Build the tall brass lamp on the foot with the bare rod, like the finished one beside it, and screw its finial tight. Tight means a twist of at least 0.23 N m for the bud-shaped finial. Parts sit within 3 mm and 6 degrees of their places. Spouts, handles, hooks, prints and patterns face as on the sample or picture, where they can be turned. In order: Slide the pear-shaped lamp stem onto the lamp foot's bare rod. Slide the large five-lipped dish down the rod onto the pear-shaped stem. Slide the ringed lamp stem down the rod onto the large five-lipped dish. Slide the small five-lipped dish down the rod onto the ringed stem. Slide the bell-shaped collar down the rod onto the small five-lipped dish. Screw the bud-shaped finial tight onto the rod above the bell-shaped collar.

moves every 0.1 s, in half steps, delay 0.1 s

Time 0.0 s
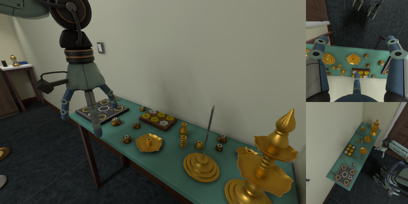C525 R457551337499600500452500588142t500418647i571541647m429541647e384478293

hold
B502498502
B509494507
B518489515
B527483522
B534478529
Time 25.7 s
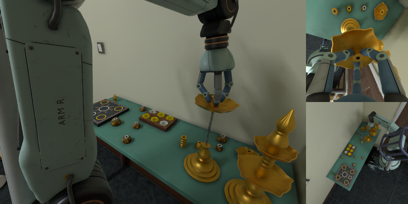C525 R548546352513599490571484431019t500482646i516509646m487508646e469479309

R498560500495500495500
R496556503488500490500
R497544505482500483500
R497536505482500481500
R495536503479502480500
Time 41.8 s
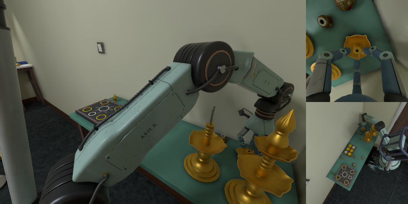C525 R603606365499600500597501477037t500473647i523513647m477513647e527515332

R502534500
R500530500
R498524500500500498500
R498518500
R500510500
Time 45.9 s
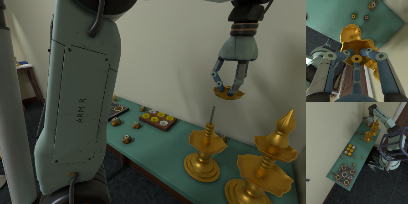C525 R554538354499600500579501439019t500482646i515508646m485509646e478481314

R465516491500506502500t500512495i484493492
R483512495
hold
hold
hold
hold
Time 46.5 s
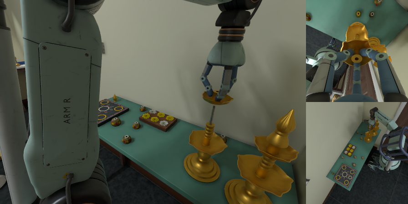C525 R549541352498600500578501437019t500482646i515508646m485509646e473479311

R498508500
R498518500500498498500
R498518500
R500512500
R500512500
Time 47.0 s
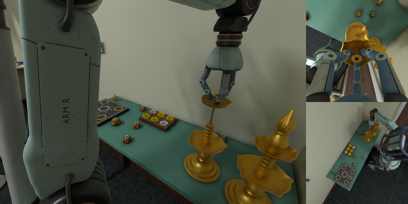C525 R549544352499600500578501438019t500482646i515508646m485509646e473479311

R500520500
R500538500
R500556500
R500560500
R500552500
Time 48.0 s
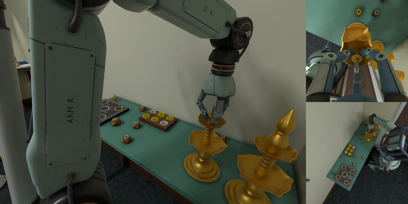C525 R549562352499600500578501438019t500482646i515508646m485509646e475480312

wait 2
R500502500t500506497i491496496m509495496
Rt500500499i499500500m501500500
Rt500498500i502501500m498501500
Rt500496500i503502500m497502500
hold
Ri502501500
Ri502501500m499501500
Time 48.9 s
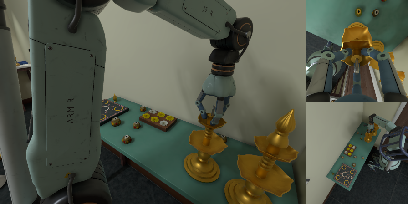C525 R549562352499600500578501438028t500477646i518510647m481511647e475480312

Rm499501500
R500494500t500494501i506504500m494503500
R500486500
R500470500t500495500
R500448500
R506432501500498500500m499501500
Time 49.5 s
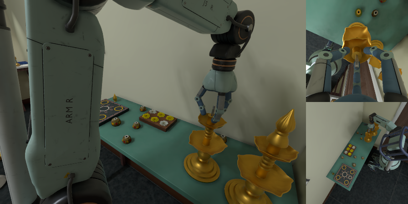C525 R549555352499600500578501438041t500471647i524514647m475514647e474479312

R517422505500494500500
R543438511500488502500t500496500i504502500m496503500
R573476517498480502500
R592514517498476500500i503502500m497502500
R588548510500472500500
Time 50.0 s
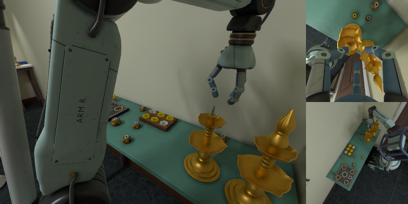C525 R563545355498600499586501449049t500468646i528516647m472516647e486483317

R577566504500470502500
R571578499498468500500
R567582498498470500500
R567580498500472500500
R567572500500476500500
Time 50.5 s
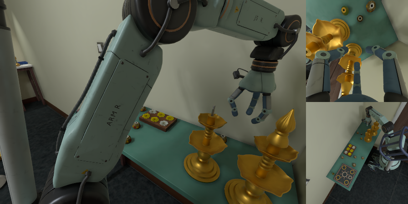C525 R581563355497600498596503473050t500467646i528516647m472517647e502491322

R566560502500480498500
R558542504500486498500
R544526505
R527516502
R513506501
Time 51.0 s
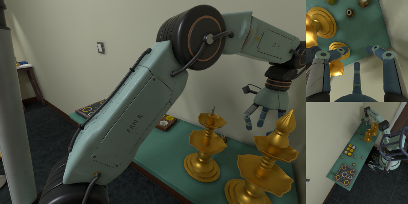C525 R596576356497600497599503486050t500467646i528516647m472517647e517502326

hold
R500500500500498500500
hold
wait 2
B500501500
B500504500
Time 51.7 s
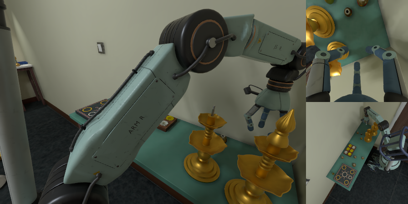C525 R597576356497600497599503487050t500467646i528516647m472517647e518503327

B500508500
B500513500
B500517500
B500521500
B500524500
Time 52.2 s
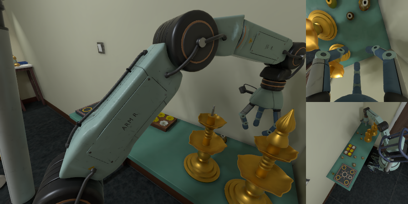C525 R593576359497600497599503487050t500467646i528516647m472517647e514503330

B500527500
B500530500
B501532500
B501534500
B500536500
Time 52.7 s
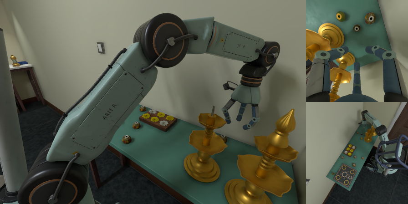C525 R581576369497600497599503487050t500467646i528516647m472517647e502503339

B500538500
B500538500
B501537500
B501536500
B500536500
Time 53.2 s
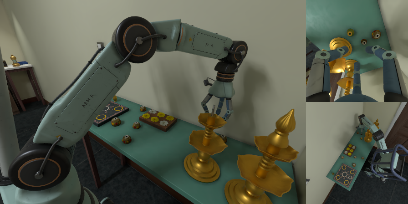C525 R563576382497600497599503487050t500467646i528516647m472517647e483503354

B500535500
B500533500
B501530500
B501526500
B500524500
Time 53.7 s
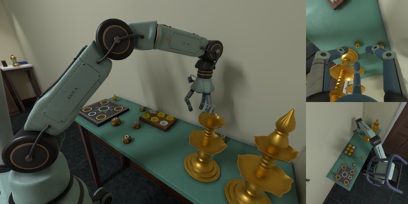C525 R549576394497600497599502487050t500467646i528516647m472517647e469503365

B500521500
B500517500
B500512500
B500508500
B500504500
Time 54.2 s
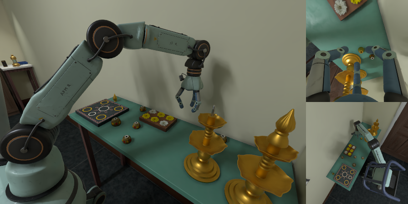C525 R541576399497600497599502487050t500467646i528516647m472517647e462503370

hold
hold
hold
hold
R502502500
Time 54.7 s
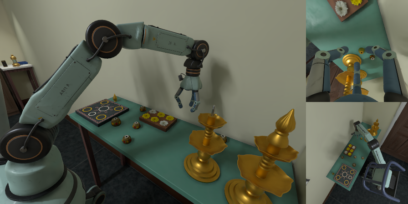C525 R541576400497600497599503487050t500467646i528516647m472517647e462503370

R508518490500496500500
R517536482500492500500
R527558474500482500500
R536574466498474500500
R541578461498470500500
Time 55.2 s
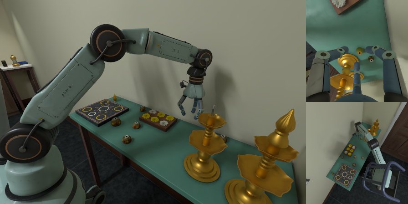C525 R545586395497600497600503497050t500467646i528516647m472517647e465506369

R542578456498470500500
R536570458500476500500
R529562461500484500500
R521546473500492498500
R512532481
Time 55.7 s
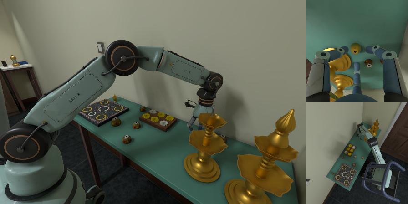C525 R555605384497600496598504518050t500467646i528516647m472517647e475516367

R506516491
R504504497
R500500500
hold
R500500500
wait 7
R499510496
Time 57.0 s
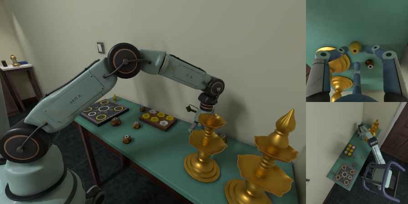C525 R556608382498600495598503519050t500467646i528516647m472517647e477518366

R496518493
R494522493
R497522495
R497526496
R500528498
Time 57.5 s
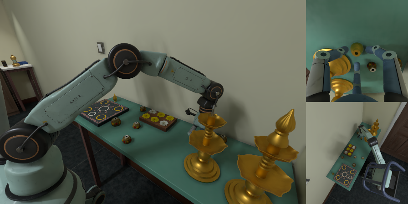C525 R555613381498600495598503519050t500467646i528516647m472517647e478518366

R500524500
R500518500
R500510500
hold
hold
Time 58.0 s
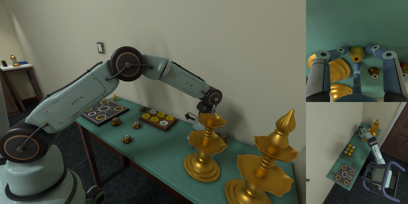C525 R555618380498600496598503519049t500467646i528516646m472517647e479520366

Rt500504500i496498500m505497499
hold
Rt500504500m505497500
Rt500504500i496498500m504498500
R500502500t500504500m504498500
Rt500504500i497498500m504498500
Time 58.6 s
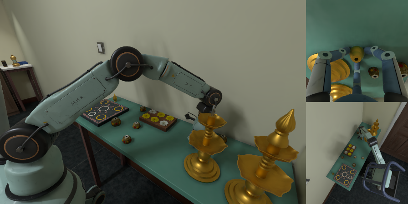C525 R555618380498600496598503519039t500472646i525514646m477513646e479520366

Rt500499500i497498500m504498500
Rt500499500i497498500m499500500
Rt500503499m503498498
Rt500510497i490494496m511493495
Rt500516494i483490492m519489491
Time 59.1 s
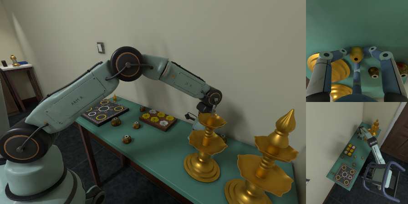C525 R555618380498600496598503519032t500475646i521512646m481512646e479520366

Rt500517493i481489490m520488490
Rt500515494i484490492m517490492
Rt500516493i482489490m518489490
hold
Rt500514494i485491492m515490492
Rt500511495i488493494m512492494
R500500500t500513495i486491493m514491493
R500492500t500515494i484490492m516490492
R500478500t500511496i488492494m512492494
R502452502
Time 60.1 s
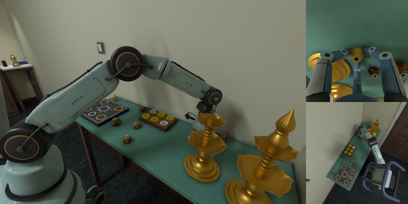C525 R555617380498600495598503519031t500476646i520512646m482512646e479520366

R505426503
R509410506t500513495i487491493m513490493
R514400507t500515494i485490492m515489492
R511396506t500517493i483489491m517488491
R506396501
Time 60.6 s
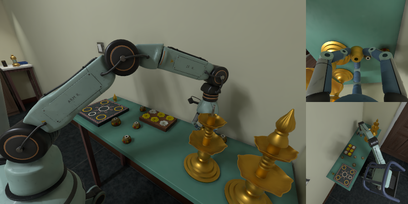C525 R558591382498600496598503519030t500475646i520512645m482511646e475515365

R499396496
R494398491500500502500
R490400482
R488400474
R484406464
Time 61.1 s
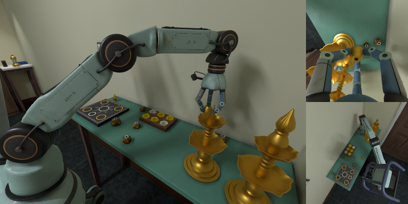C525 R557566379497600496598503519030t500475646i519512645m482511646e474512363

R482410455
R481418441
R481432430
R482454426
R484478426
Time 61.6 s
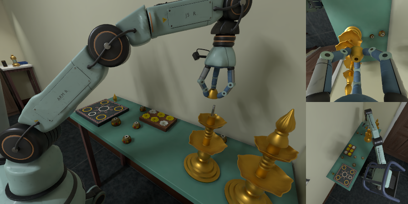C525 R551543362498600496598503519030t500475646i519512645m482511646e470505354

R490498443i484488491
R494510460
R496510482
R499504494
hold
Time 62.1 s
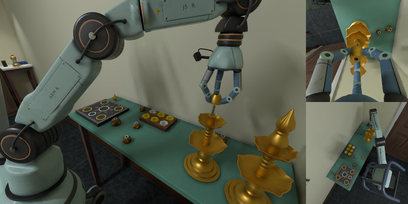C525 R550544352497600496598503519030t500475646i520512645m482511646e467502351

hold
hold
R500508500498500500500
R500516498496500499500
R500516498
R500512500
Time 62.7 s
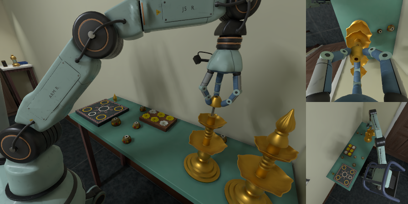C525 R550546352498600494598503519030t500475646i520512645m482511646e466501351

R500512500
R500510500
R500510500
Rt500517492i485488491m515487491
hold
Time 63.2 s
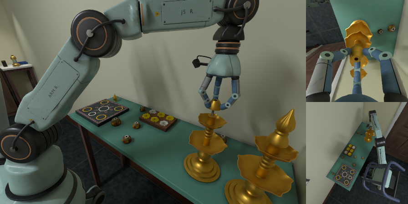C525 R549549352498600494598503519030t500475646i520512645m482511646e465500352

hold
hold
R500512500
R500524500
R500528500
R500528500
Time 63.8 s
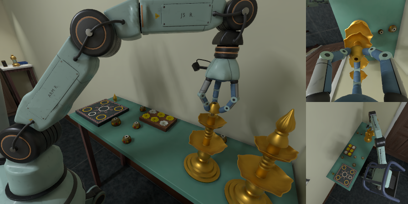C525 R549552352498600494598503519030t500475646i520511645m482511646e465500352

R500522500
R500514500
R500506498
R500504498
hold
hold
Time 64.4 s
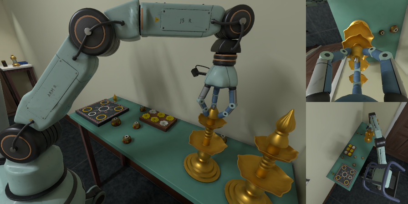C525 R549556352498600494598503519030t500475646i520511645m482511646e464499352

hold
Rt500509497i493494497m508494497
Rt500501500i499500500m501500500
Rt500498500i502501500m498501500
Rt500497500i502501500m498501500
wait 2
R500496500t500493500i507504500m491504500
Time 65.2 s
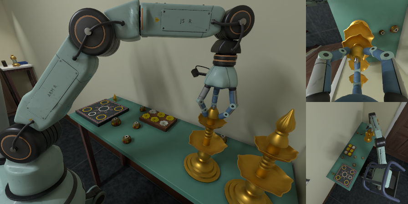C525 R549557352498600494598503519037t500472647i523513645m480513646e464500352

R500486500t500494500i509505501
R500466502i507504501m492504500
R497442505500498500500i503501501
R484432520500494500500t500503500i498498500m503498500
R465438546502488502500t500508498i490494497m511494497
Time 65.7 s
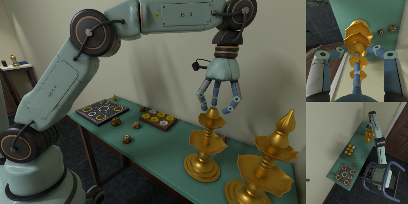C525 R549547353498600494598503520053t500466647i530517646m471517646e464500352

R447454568502484500500t500503499i497498499m503499499
R435478579500482500500t500508498i490495497m509495497
R431496580500480500500t500498501i503502502m496503502
R429508578500476502500
R430514576502476502500m494503502
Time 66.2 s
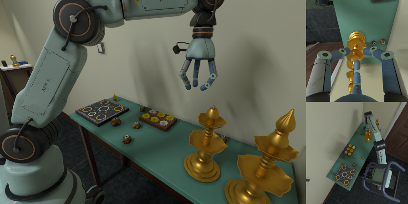C525 R533540372499600494593503536038t500472646i523514645m477513645e448490359

R430520576502476502500
R430524574502474502500
R430528576502472500500
R430530574502472500500
R429532572502470502500
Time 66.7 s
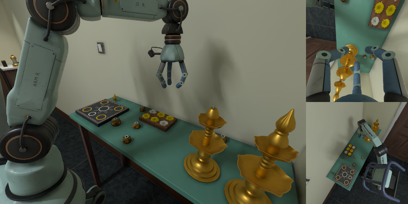C525 R514546393501600495581502558046t500469646i527516647m473515646e432484362

R431534572502470502500
R432534574502470502500
R432536574502470502500
R431538572502468502500
R433536571502468502500
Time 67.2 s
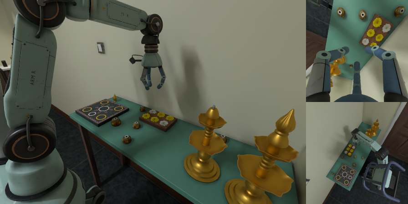C525 R494556414501600496561502579046t500469646i527516647m473515646e426483362

R433536571502468502500
R434538573502468502500
R436538573502470502500
R438538572503470504500
R436538573501470504500
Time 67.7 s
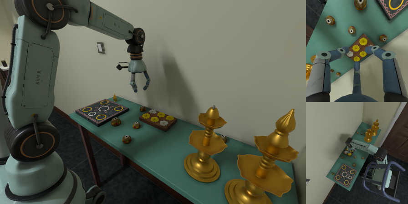C525 R478565432502600497537502593046t500469646i527516647m473515646e425484366

R436538575500470502500
R436538577502470502500
R436536577502470502500
R438536576502472502500
R439536578502474502500
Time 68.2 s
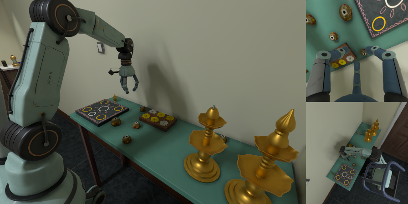C525 R458577455501600498506502600046t500469646i527516647m473515646e426489380

R439536580502476502500
R441536580502476502500
R442536582502476502500
R442534582500480502500
R444534581500482502500
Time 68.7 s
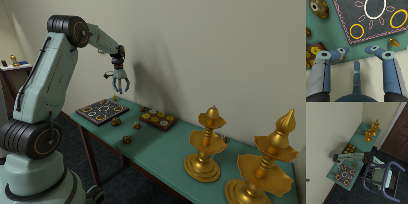C525 R442587477500600499483501599046t500469646i527516647m473515646e424501398

R444534583502484502500
R444532583502486502500
R447530581502490502500
R454528573
R463524559
